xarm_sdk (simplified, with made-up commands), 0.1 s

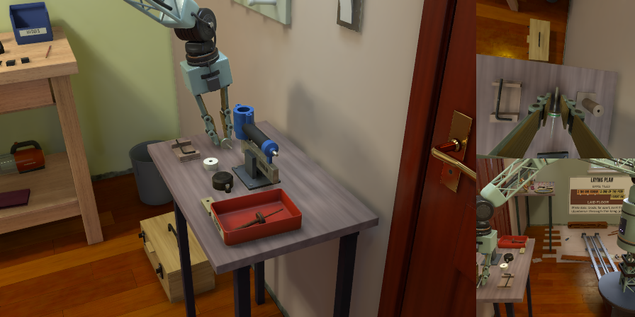R 971 556 31, 17 1 -99, 99 -3 17, 24. Base. Camera 538 -681 672, 32 81 -48, 92 -38 -3
arm.set_servo_cartesian([970.6, 556.0, 30.8, 170.5, -0.9, 88.6])
arm.set_gripper_position(118)
base.move(0.0, 0.0, 0.0)

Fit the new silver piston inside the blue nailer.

arm.set_servo_cartesian([971.2, 556.0, 29.5, 170.1, -1.0, 88.6])
base.move(-0.1, 0.0, 0.0)
